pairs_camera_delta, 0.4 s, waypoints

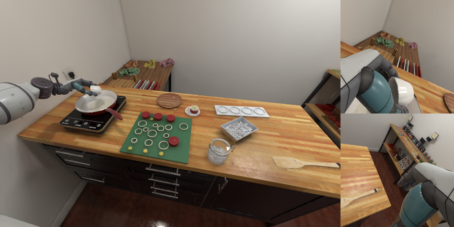R 644 67 255, 0 75 66, 85 -35 40, 119, tips 21 -14 152, 30 130 154, 6 130 155. L -487 -149 851, 79 29 53, 26 63 -73, 56, tips 22 -16 153, 30 -92 155, 6 -94 154. Base. Head 12 41. Camera 1526, 0 -75 -66

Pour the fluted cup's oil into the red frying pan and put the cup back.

R: position x=+0 y=+0 z=+0 rotation rx=+0.5 ry=-0.4 rz=+0.0 thumb thumb_x=+0 thumb_y=+0 thumb_z=+0 | L: position x=+13 y=-4 z=+0 rotation rx=-4.4 ry=-11.2 rz=+13.5 grip=-14 thumb thumb_x=+0 thumb_y=-10 thumb_z=-1 index index_x=+0 index_y=+7 index_z=-1 middle middle_x=+0 middle_y=+2 middle_z=+0 | base forward=+0 left=+0 turn_left=+0.0
